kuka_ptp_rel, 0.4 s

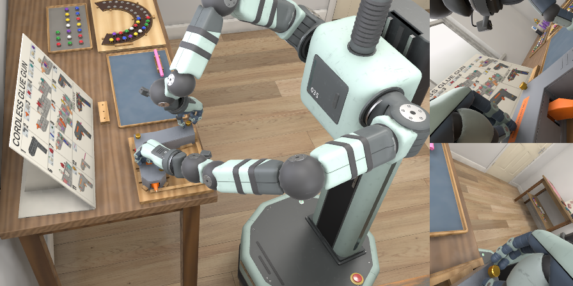R joints 125 4 24 92 58 -64 134, 413 -211 67, 1 0 -100, -95 -31 -1, 22, tips 12 23 104, 20 56 106, 5 58 105, -8 33 53. L joints 96 11 53 82 -11 5 -77, 569 -131 62, 25 -45 -86, -40 76 -51, 0, tips 10 -41 102, 18 -39 104, 3 -43 106, -11 -42 102. Torso joints 665. Base. Camera 834 740 1096, -32 -60 -73, -90 43 4

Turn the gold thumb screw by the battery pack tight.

R: PTP_REL {A1 6.52, A2 -9.96, A3 -2.17, A4 11.86, A5 -5.52, A6 14.51, A7 -20.32}
R: GRIP(21.7)
R: SET_thumb({thumb_x -0.1, thumb_y 0.2, thumb_z 1.0})
R: SET_ring({ring_x 0.0, ring_y 0.3, ring_z 1.3})
L: PTP_REL {A1 0.03, A2 -0.01, A3 0.00, A4 0.07, A5 0.02, A6 0.07, A7 -0.01}
L: GRIP(0.4)
